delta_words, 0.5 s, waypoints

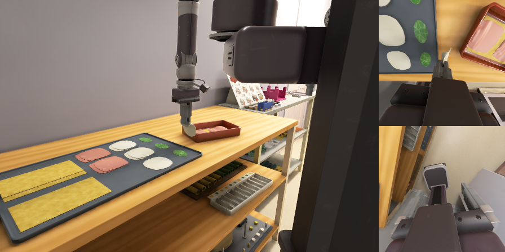R 445 97 735, 0 100 0, 100 0 -5, 94. L -10 226 829, 1 100 -1, 80 0 60, 4. Base. Camera 1195, 0 29 96, 100 -2 0

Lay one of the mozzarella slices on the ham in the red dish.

R right 1 away 1 tipaway 0 L right 86 down 1 away 146 cw 9 open 2 B500500500
